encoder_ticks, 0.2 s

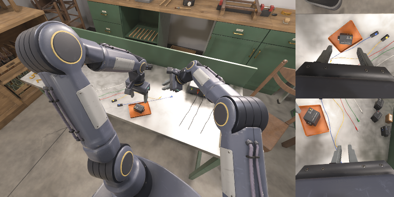R joints -40 73 -12 49 34 55 70, 534 273 113, -5 61 -79, 80 50 33, 18. L joints 19 12 4 113 -25 52 6, 380 340 118, 2 0 -100, -12 99 0, 71. Torso joints 527. Camera 35 45 684, 51 35 -78, 57 -82 0
1595,2875,1908,2602,2440,2678,2849,18,2266,2181,2090,3330,1758,2637,2118,71,527

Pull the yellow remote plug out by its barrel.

done
